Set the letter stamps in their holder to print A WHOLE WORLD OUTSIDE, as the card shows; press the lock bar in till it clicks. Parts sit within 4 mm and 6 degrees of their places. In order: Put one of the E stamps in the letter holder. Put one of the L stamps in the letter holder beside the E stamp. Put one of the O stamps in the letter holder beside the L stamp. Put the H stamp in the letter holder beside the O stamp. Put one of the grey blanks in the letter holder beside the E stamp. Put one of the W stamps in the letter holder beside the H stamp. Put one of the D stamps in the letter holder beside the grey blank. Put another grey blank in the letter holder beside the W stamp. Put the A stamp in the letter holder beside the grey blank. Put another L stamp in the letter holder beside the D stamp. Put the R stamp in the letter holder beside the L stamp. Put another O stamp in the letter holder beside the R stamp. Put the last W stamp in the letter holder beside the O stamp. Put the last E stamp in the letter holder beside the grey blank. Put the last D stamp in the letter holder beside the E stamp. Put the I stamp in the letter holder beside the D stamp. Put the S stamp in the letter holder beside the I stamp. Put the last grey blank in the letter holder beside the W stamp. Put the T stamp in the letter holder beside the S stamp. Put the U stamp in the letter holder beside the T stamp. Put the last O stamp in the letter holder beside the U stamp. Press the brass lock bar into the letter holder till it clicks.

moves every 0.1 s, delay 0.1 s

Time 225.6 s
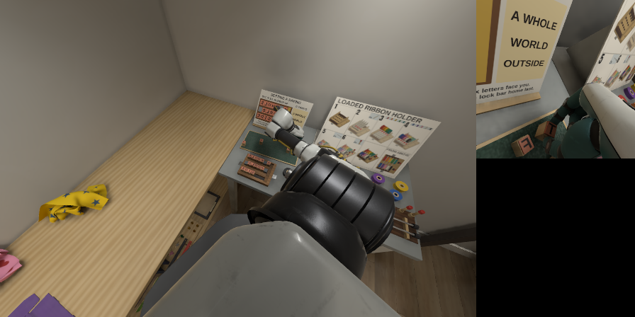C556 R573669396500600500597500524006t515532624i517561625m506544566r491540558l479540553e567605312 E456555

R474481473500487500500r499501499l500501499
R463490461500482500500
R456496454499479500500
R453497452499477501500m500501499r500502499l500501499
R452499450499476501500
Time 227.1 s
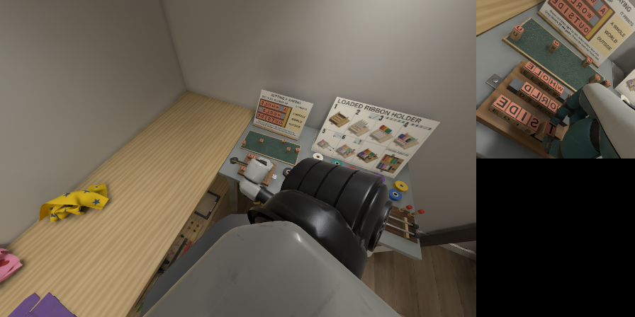C556 R524671345500600500544500590006t515532624i517561625m506545562r490543556l478542551e566623262 E456555

hold
hold
hold
hold
R498499501
hold
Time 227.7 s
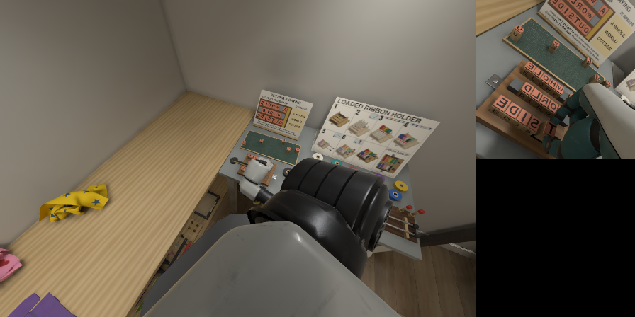C556 R524671345501600500544500590006t515532624i517561625m506545562r490543556l478542551e566623262 E456555

hold
hold
R499500500500502500500
R499502500500503500500
R499504500
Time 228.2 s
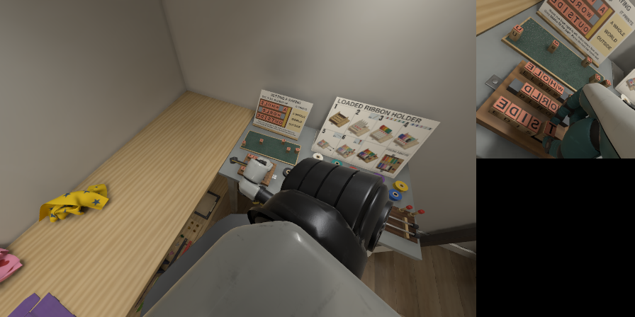C556 R524671345501600500545500589006t515532624i517561625m506545562r490543556l478542551e566623262 E456555

R499505500500501499500
R498505500
R498505500
R496502501
R496500501
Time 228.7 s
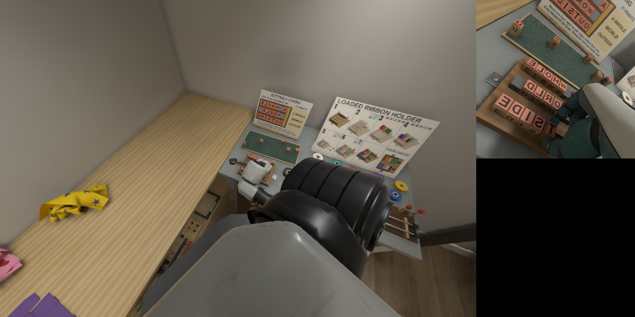C556 R523674345501600500547499589007t515532624i517561625m506545562r490543556l478542551e563624261 E456555

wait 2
Rt503512496i501489496
Rt501504499i500496499
Rt500499500i500501500
Rt500497500i500503500
hold
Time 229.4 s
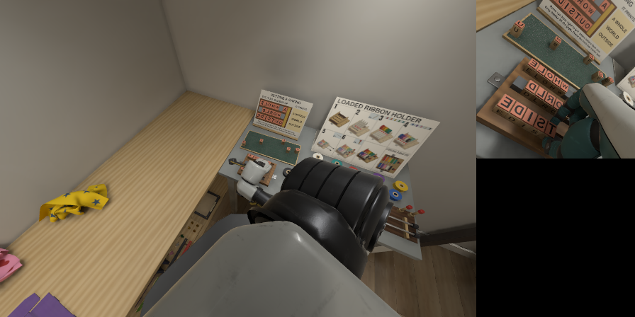C556 R523674345501600500547499589008t515531624i516562625m506545562r490543556l478542551e562625261 E456555

hold
Rt500499500i500501500m500499502r500499502l500499501
Ri500502500m500499507r500498504l500498504
R499497500t500499500i499502500m500498507r500499503l501497504
R498487500m500499507r500499506l501499505
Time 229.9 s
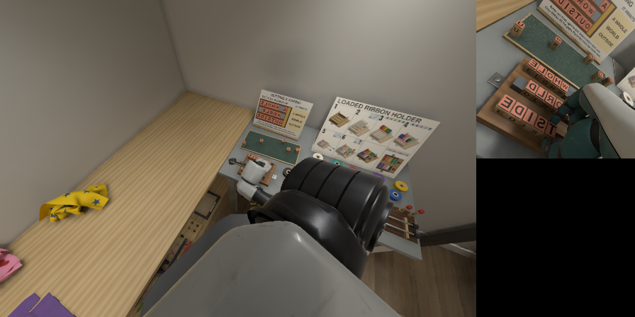C556 R523674345501600500547499589012t515528624i516566625m506544567r490541559l478540553e562625261 E456555

R497479504m500501504
R492479523500499501500m500501503r500499505l500500503
R487485545m500500502r500500502
R483491557499498500500m500500502r500500502l500500502
R482496560
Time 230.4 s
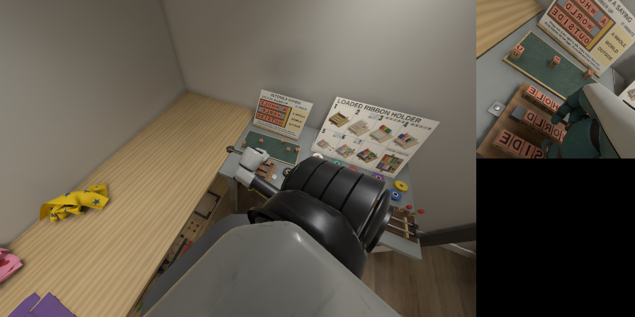C556 R519666358500600500546500589013t515528624i516567625m506544573r490540565l478539558e562625273 E456555

R482498558500498500500m500500501l501500501
R482498558501497500500
R483500557
R485503553501498500500
R488508539
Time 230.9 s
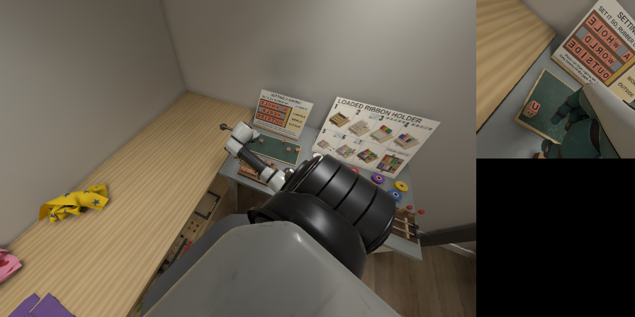C556 R511666389500600499542501591013t515528624i516567625m506543574r490540566l479539559e546624297 E456555

R492510524501499500500
R496507509
hold
hold
hold
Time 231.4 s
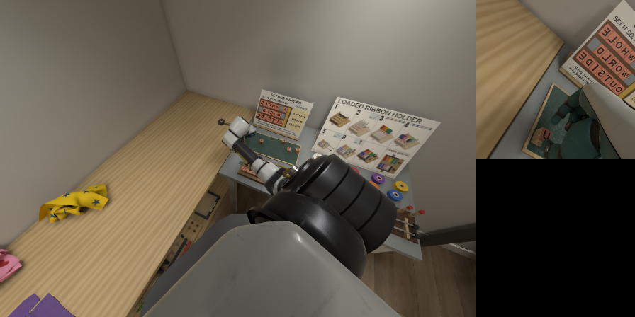C556 R508670398500600499541500591013t515528624i516567625m506543574r490540566l479539559e536622304 E456555

hold
R499499499
hold
R500499499
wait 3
R500504498500499500500
R499510497
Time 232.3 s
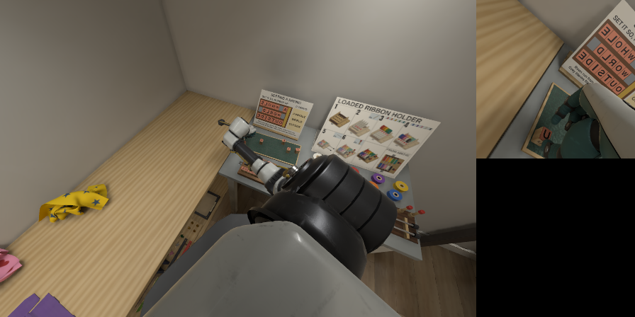C556 R508670398500600500541500591013t515528624i516567625m506543574r490540566l479539559e536622304 E456555

R499511497
R499508498
hold
R500500499
hold
